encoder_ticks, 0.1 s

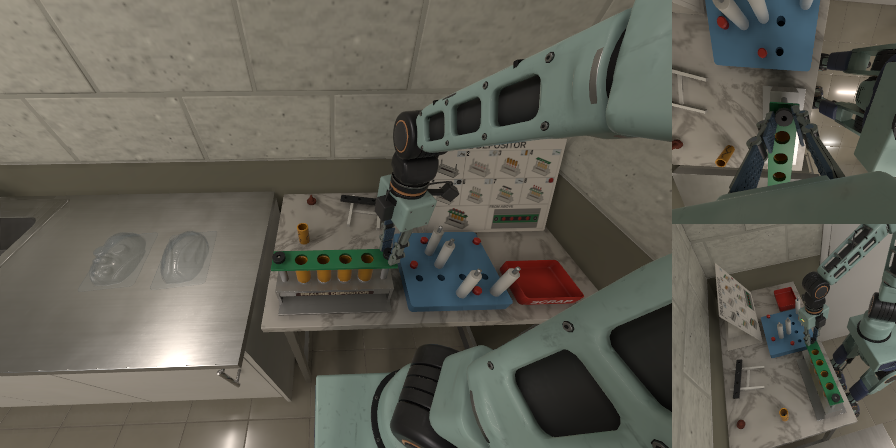R joints 123 11 127 131 -10 56 82, 331 -3 194, 0 0 -100, -95 -32 0, 29. Torso joints 412. Base. Camera 0 132 647, 68 -2 -74, -3 -100 0
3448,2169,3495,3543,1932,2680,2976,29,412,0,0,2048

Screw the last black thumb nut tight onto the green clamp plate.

3458,2163,3502,3541,1941,2684,3077,19,412,0,0,2048
